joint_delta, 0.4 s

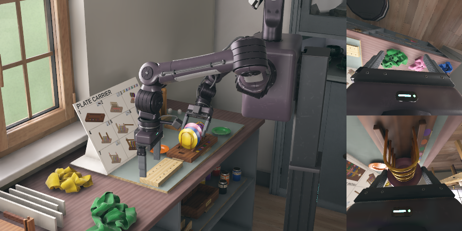R joints 65 78 -99 112 -34 14 41, 397 -204 97, 13 64 -76, -98 20 0, 93. L joints 16 121 -27 112 -70 24 105, 332 506 285, 0 0 -100, 0 100 0, 110. Torso joints 778. Base. Camera -159 1765 973, 29 -88 -36, -95 -32 0

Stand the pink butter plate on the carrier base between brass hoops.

R476487493479535505490495 L499500501499500500500500 B500500500
